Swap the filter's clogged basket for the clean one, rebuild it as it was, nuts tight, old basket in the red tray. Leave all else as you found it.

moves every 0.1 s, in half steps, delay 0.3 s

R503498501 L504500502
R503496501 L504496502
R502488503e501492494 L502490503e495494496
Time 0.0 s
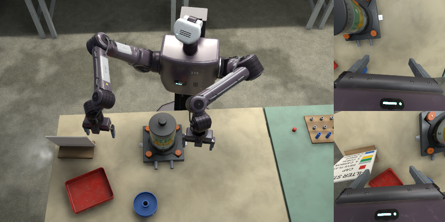C557 R428857451500600500599500487110e430785527 L539853433500600500599500488110e592780490

R502480503e501482494 L501482502e495484496
R502472503e501472494 L502472503e495474496
R502464503e503466493 L504464502e495466496
R503454501e503460493 L504456502e494462499
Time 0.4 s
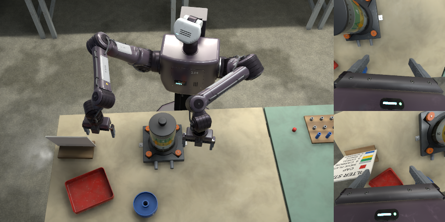C557 R428855451500600500599500488110e430784527 L539851433500600500599500488110e592779490

R503448501e507458493 L501450502e491460501
R503450501e507458493 L501452502e490460499
R502454503e505458492 L502456503e493460497
R502458503e501460494 L503458501e495460496
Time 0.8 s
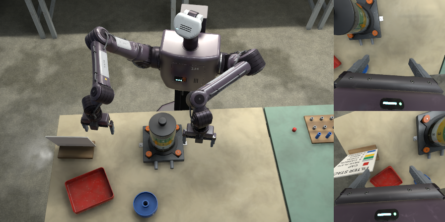C557 R428845451500600500599500488110e431774527 L539841433500600500599500488110e592769491

R502458503e501460494 L503458501e495460496
R502458503e503460493 L502458503e495462496
R504456502e503460493 L502458503e494462499
R504458502e503462493 L504460502e495462496
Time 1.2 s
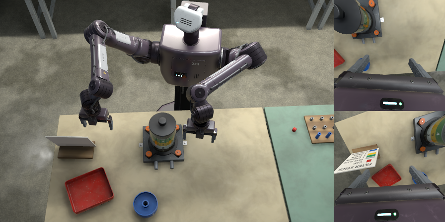C557 R428837451500600500599500488110e431767527 L539833433500600500599500488110e591762491

R501458502e503460493 L504458502e493462497
R501458502e503460493 L501458502e495462496
R504456502e503460493 L501458502e493460497
R504458502e502460492 L502460503e495462496
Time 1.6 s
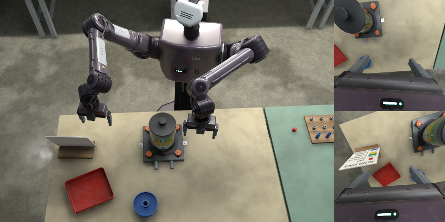C557 R428828451500600500599500488110e431758527 L539824433500600500599500488110e591753491

R502458503e503460493 L504458502e495462496
R502460503e503460493 L504460502e495462496
R504458502e503460493 L502458503e493462497
R503456501e502462492 L502458503e493462497
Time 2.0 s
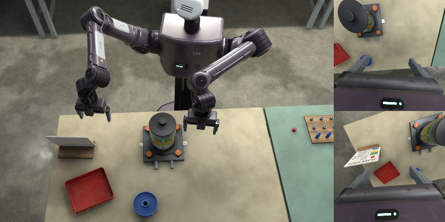C557 R428819451500600500599500488110e431749527 L539815433500600500599500488110e591744491

R501456502e502460492 L504458502e493462497
R502458503e503460493 L504460502e495462496
R504460502e503460493 L502460503e495462496
R504460502e502460492 L502460503e495462496
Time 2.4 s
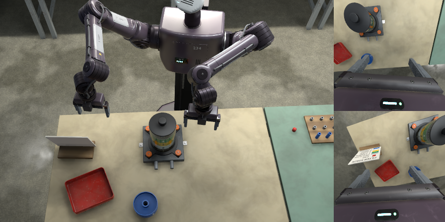C557 R428809451500600500599500487110e431740527 L539805433500600500599500488110e591735491

R502458503e502460492 L503458501e495462496
R502456503e503460493 L503458501e493462497
R504458502e503460493 L502460503e493462497
R504462502e500462493 L502462503e497462495
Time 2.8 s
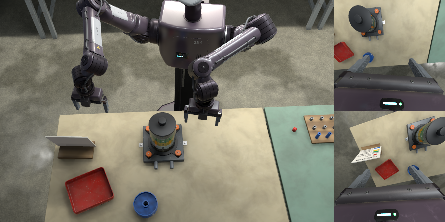C557 R428801451500600500599500488110e431731527 L539797433500600500599500488110e591726491

R502468503e497464492 L504468502e499464491
R501476502e499474491 L504478502e498476494
R503486501e502488492 L504488502e497490495
Le493500497
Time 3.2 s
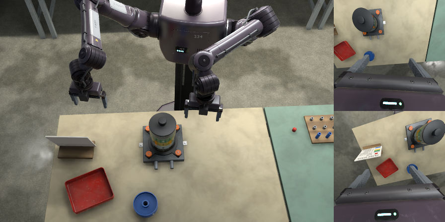C557 R428792451500600500599500487110e431722527 L539788433500600500599500488110e592717491

hold
L502498503
hold
hold
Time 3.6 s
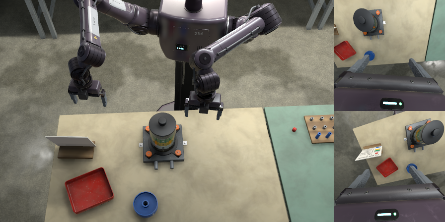C557 R428790451500600500599500487110e430718527 L539786433500600500599500488110e592713490

R498502508498486501496e505494504 L505506508504520507496
R492508514497470502488e503490517 L506514513509546514488
R488516522495452503500e494494528 L505524518511572521500
R485524526493436504479 L504530526512590530479
R487528527493428504500 L505532530507598538500
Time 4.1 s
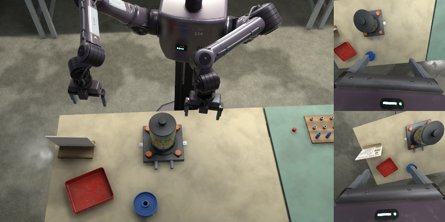C557 R427791452500600500600500492110e430718528 L539787433498600501598502482110e593713490

R489532528493426504488 L505534530501598542491
R495534529492424503500 L507534529494594546500
R498536530492424503491 L507534529490590551491e570548487
R504536528490424504500 L507532529482584554500e576560485
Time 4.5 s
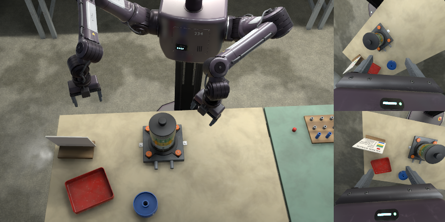C557 R424796456499600495593503536089e427718536 L539793438482597515565523428089e605717488

R510536527489422502492 L510532527476578555491e576562492
R515534524488420500500 L512532526469572555500e574562501
R519534523487420501491 L513532525461566555491e573568506
R524532523483420503500 L514532522456560554500e571568514
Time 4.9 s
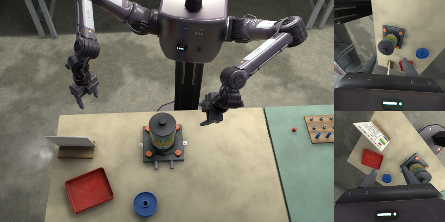C557 R423804462501599488558509581071e422721546 L540801444461588527495527404071e621727486

R529532520483420503496 L517532520452554552497e563566522
R534530516481420503500 L520532520446550549500e559566529
R537530514476420503500 L522532517441546545500e555566534
R542532514473420503500 L524534516436540538500e553560542
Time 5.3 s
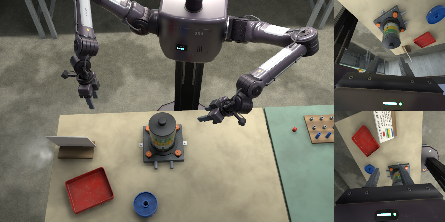C557 R427812467510598481502519598054e418726555 L542808449441576529444487418053e637741489

R546532513472420504500 L526534515431536534500e548554550
R551532510468420506500e494512513 L530534514428534529500e543554553
R556530507464422506500e494512506 L533534515427532523500e538550556
R560530505461422506500e492514503 L536534513424532515500e531546561
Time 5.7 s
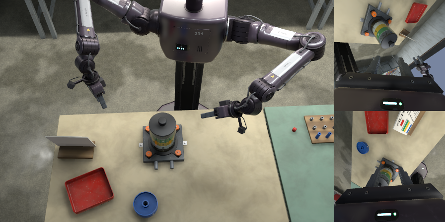C557 R436821470523594473440535572050e415732562 L548817453425564519434434464050e653758500

R563530505458422508500 L536536513423530509500
R564530507454424510500 L537538514423530501500
R565530506451426509500 L540536515421530495500
R568530507449428509500 L541538517423530490500
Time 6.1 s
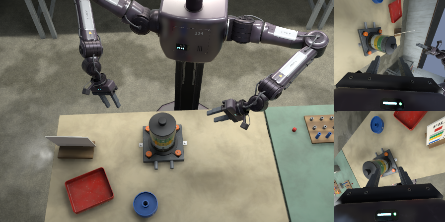C557 R447827471535588467413544522050e414733564 L554824455419559505442420515050e659766511

R569530508447432510500 L541538517424532484500
R566526508447436510500 L540536518427532478500
R559524508451444509500 L536532515436530477500
R545518507460458508500 L526524512454526479500
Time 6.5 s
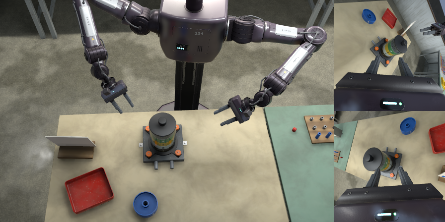C557 R461834472550577461416533457050e411738562 L562832458420559488450447568050e663775526

R530512507473474505500 L518516510469518484500
R515506505487488501500 L509508506483508492500
hold
hold
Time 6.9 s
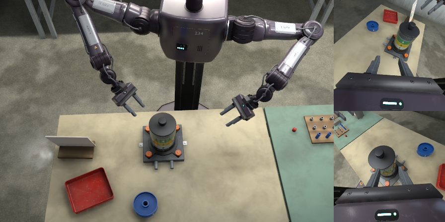C557 R474839473562567459441505419050e407746558 L570839461426563477464492593050e664778538

R498498501500500500500
hold
hold
R500498504
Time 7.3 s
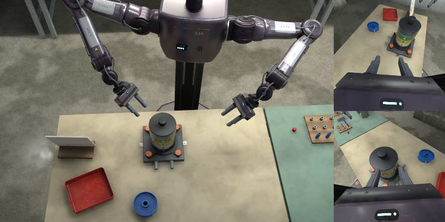C557 R476840473564564458445500416050e406748558 L571840462428564474467500594050e664778540

L500496504
hold
hold
hold
B500497502
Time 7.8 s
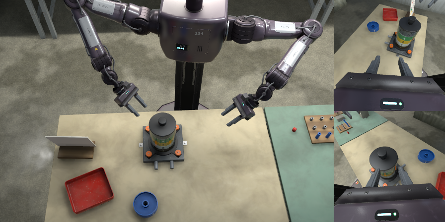C557 R476840474564564458445500416050e406748558 L571840462428564475467500594050e664778540

B499487508
B498473516
B497460523
B496451528
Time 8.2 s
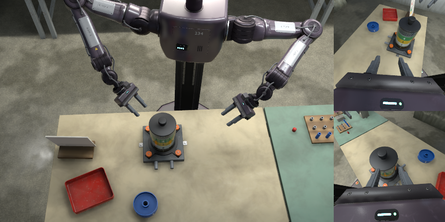C557 R476840473564564459446500416050e406748558 L571840462428564474467500594050e663778541

B496446530
R499498503 B497447531
B497452528
B497460524
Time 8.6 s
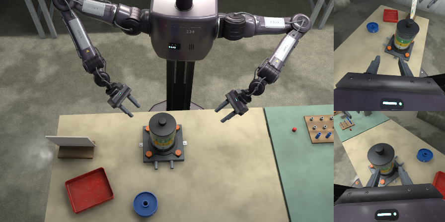C557 R464840473567564463452500412050e385747550 L560840469430564469460500591050e643778556

B498472517
B499486509
hold
hold
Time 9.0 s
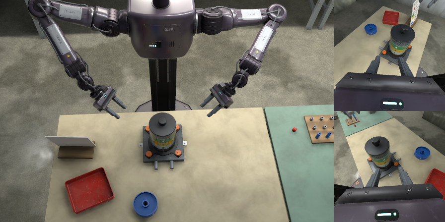C557 R452840471570564469459500409050e371748544 L547840474433565464453500588050e628778565

hold
hold
hold
hold
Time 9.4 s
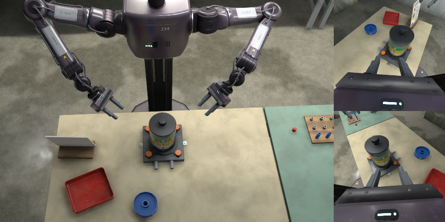C557 R451840470570564470460500408050e368748542 L547840475433564463451500587050e624778568

hold
hold
hold
R515522512500510500500 L491522508
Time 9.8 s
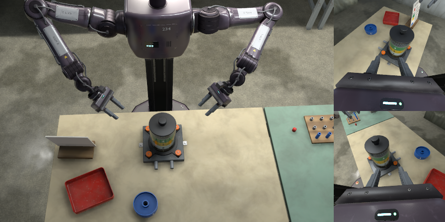C557 R451840470570564470460500408050e368748542 L546840475433564463452500588050e625778568

R527546521500520500500 L477546517500502500497
R537566529500526500500 L466564521e509480459
R544578532500532500497 L461578525500502500500e509480440
R547582534500534500500 L458586527500502500500e506492427
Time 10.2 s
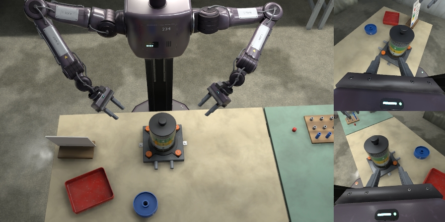C557 R452842471569565468458500409050e367749541 L546842475433564463452500587050e625778567

R547582534498534501500 L458584527e501506423
R546582535498534501500 L459584528500502500500e494522423
R547584537500534500500 L459584528500504500497e491536425
R547584537500534500500 L459582528
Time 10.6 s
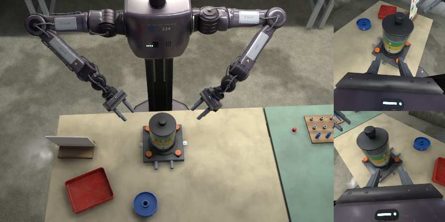C557 R461858477561564453438501421050e364771540 L537859480432564464453500588047e626775555

R544580536500534500497 L460580527
R535564530500528500500 L469564522498502501500e479550456
R527546521500520500500 L477546517
R514524510498510501500 L489522509
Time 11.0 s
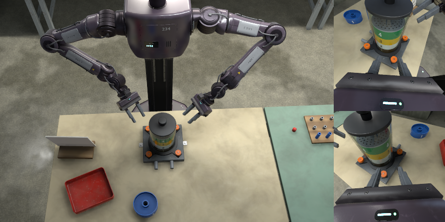C557 R471877485546564439420500440047e371805550 L528877485432564466455500589044e624782538

R503506505 L497506502
R498498501500500500500
hold
R502500499 L498500501
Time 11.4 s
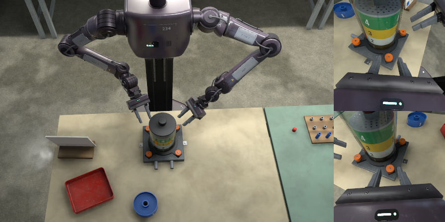C557 R477888489536564432412499453044e383821560 L523888489431564466456500590044e621790531

R505510492 L491510496
R509522485 L481522493
R509530477 L475530490
R511532476 L475532490
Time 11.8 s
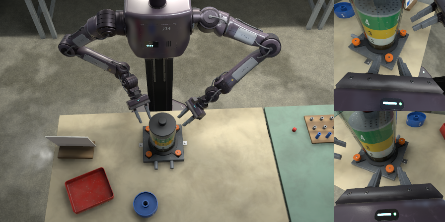C557 R477888489536564432412500453044e383821560 L523888489431564466456500590044e621790531

R509528480 L477526491
R509522485 L481522493
R506518491 L488518496501500497500
R504512495499502498500 L493512500501502497500
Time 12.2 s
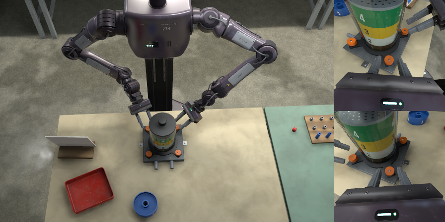C557 R480894485536564432412500453044e387825558 L518894486431564466456500590044e617796525

R501506497 L496506500
hold
hold
R499498503500500500460 L499500503500500500460
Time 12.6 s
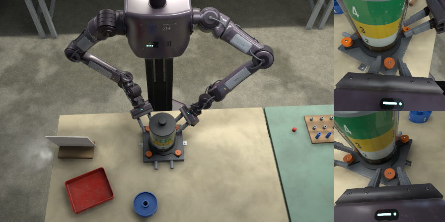C557 R481899482536564432412500453044e390828557 L515898485431565467456500590044e614800522

R499498503500500500460 L499500503500500500460
R499500503500500500460 L501498502500500500460
hold
L498498501500500500464
R499498503500500500472
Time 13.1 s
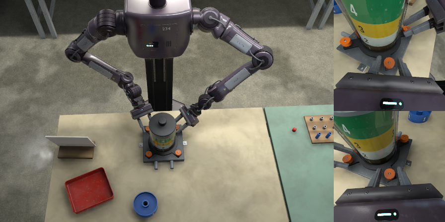C557 R481899482536564432411500454044e390828557 L515899485431565467457500590043e614800522

R499498503500498500500 L500500500500498500500
R501498502500484500500 L500500500500484500500
R502498503500468500500 L502500499500468500500
R502498503500462500500 L501500497500462500500
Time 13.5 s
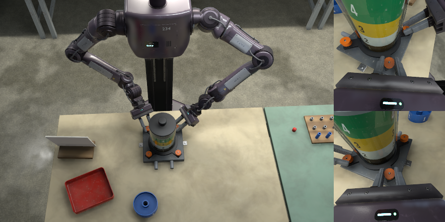C557 R481899482536564432411500454027e390828557 L515899485431565467457500590027e614800522

R502498503500462500500 L502500499500462500500
R502498503500462500500 L502500499500462500500
R500498504500466500510 L502500499500464500510
R499498503500478500505 L500500500500478500505
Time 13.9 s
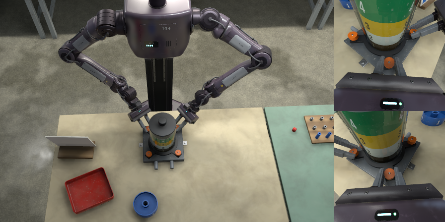C557 R482899482550564442424500435027e384823552 L515899484441565452437500578027e614803525

hold
hold
hold
L499498503
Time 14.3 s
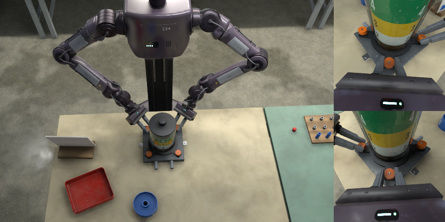C557 R482899482561564454440500420032e380818545 L516899484452565441422500563032e611810527

R503500501500502500500 L499498498
R522500493500508500500 L491498482500508500500
R535500485500514500500 L482498468500514500500e493490471
R517498478500510500500 L477500486500510500500
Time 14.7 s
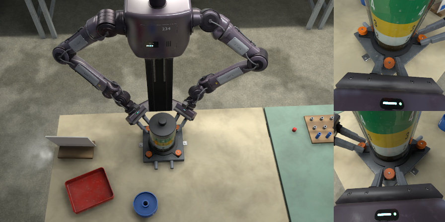C557 R482899482561564454439500420032e380818545 L516899484452565441423500563032e611810527

R490498485 L481500512
R457498511 L511500547
R443500545 L544498558
R456506549 L546500542
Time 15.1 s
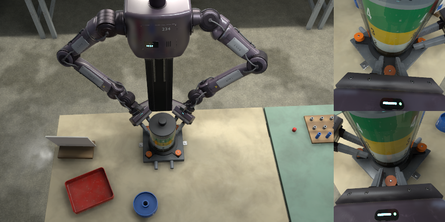C557 R485899478558564450434500425032e383823546 L512899480448565445427500568032e610809523

R494502528 L524498501
R537502491 L485498457
R559500458 L458502444
R542500457 L459502465
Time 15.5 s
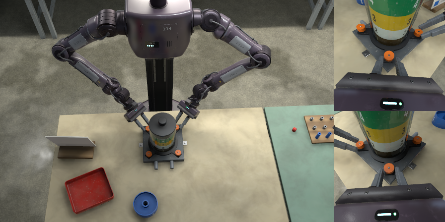C557 R479899486557564449434500425032e378817548 L519898487448565444427500568032e614806528

R503498475 L479500504
R461498513 L513498546
R443498548 L543496560
R455504552 L543500542e523476521
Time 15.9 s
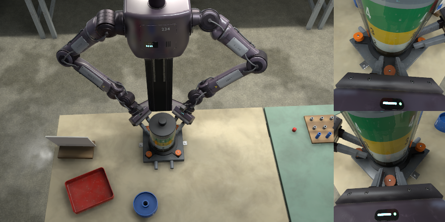C557 R485899478558564449434500425032e383823546 L512899480448565445427500568032e610809523

R495502529 L522500498
R539502490 L486500455
R559502458 L458502444
R540502458 L457500466
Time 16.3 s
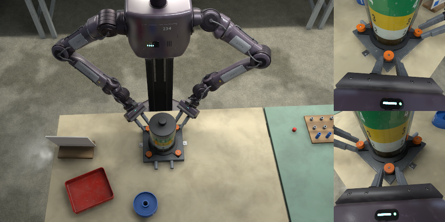C557 R479898486558564449434500425032e378816548 L519898488448565444427500568032e614806528

R501500476 L477500505
R463496512 L513498546
R442496546 L543498560
R454502548 L545500540
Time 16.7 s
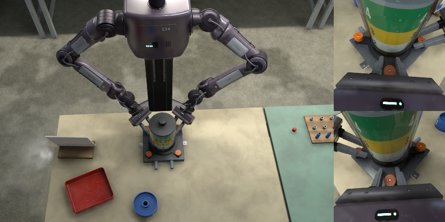C557 R485899478558564450434500425032e383823546 L512899480448565445427500568032e610809523

R497502528 L522498498
R539502490 L486500455
R559500458 L458502444
R540500458 L457500466e473520465
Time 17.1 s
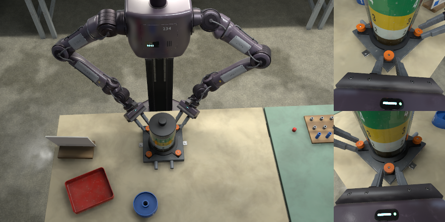C557 R479899486558564450434500425032e378816548 L519899488448565445427500568032e614806528

R501498476 L477500505
R461498513 L513498546
R441498545 L543496560
R454502548 L542500540
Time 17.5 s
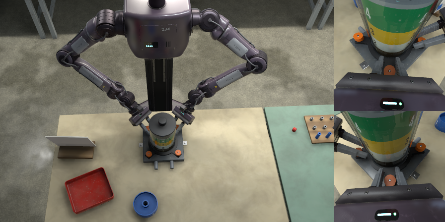C557 R485899478558564450434500425032e383823546 L511899480448565445427500568032e610809523

R497502528 L522500498500502500500
R539502490 L487500456
R559500458 L458500444
R540500458 L457500466
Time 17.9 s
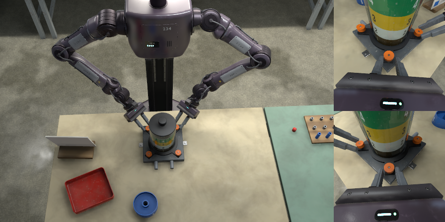C557 R479899486558564450434500425032e378816548 L519899488448565444427500568032e614807528

R508498471 L471500499
R491498486 L485498517
hold
hold
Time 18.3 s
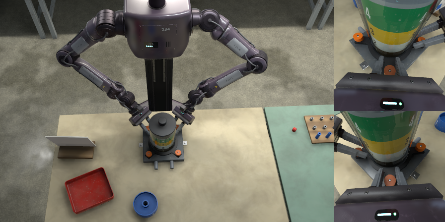C557 R485899477558564450434500425032e383823545 L511899480447565445427500569032e609810523

L497500507
R489500505 L502500511
R465500527 L524500534
R442502551 L548502557
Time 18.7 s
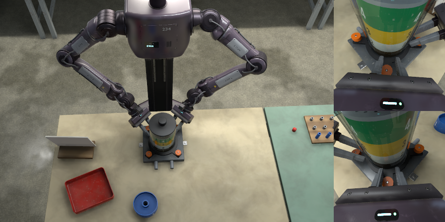C557 R485899477558564450434501425032e383823545 L511899481448564444427500569032e609810523

R455508552e477470527 L547502544e524474523
R495502529 L524500501
R537500491 L487500456
R559502458 L456500442
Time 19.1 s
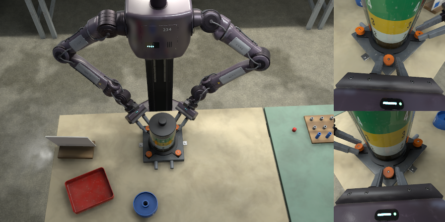C557 R479899485558564450434500425032e378817549 L519899488447564444427500569032e614806528

R542502457 L457500466
R501500476 L477500505
R461498513 L513498546
R441496545 L543496560
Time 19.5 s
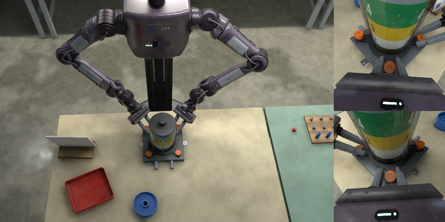C557 R485899480558564449434500425032e382822548 L513899480447565445428500569032e611807523

R456498547 L545500540
R495500527 L522498498
R537502491 L487500456
R559500458 L458502444
